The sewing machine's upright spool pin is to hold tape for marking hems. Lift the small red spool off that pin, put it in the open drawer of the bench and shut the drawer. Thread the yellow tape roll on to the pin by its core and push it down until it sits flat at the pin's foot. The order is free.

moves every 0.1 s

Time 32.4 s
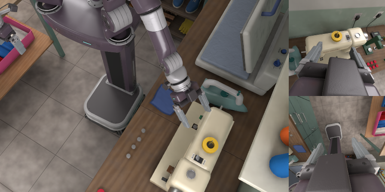C565 R369705401500600501412500547094e386612458 L549712326545564438420500441091e493627402

hold
L499499501
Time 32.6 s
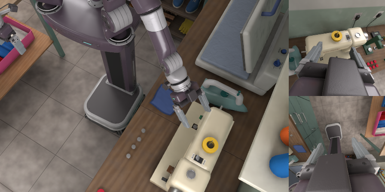C565 R369705401500600501412500547094e386612458 L549713326545564438420500441091e493627402

hold
hold
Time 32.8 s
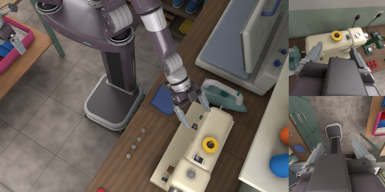C565 R369705401500600501412500547094e386612458 L549712326545564438420500441091e493627402

hold
hold
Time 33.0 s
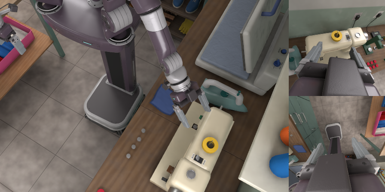C565 R369705401500600501412500547094e386612458 L549712326545564438420500441091e493627402

hold
hold
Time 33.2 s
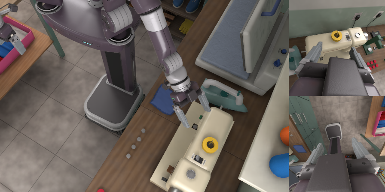C565 R369705401500600501412500547094e386612458 L549712326545564438420500441091e493627402

hold
hold
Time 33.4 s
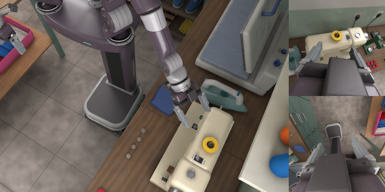C565 R369705401500600501412500547094e386612458 L549712326545564438420500441091e493627402

done
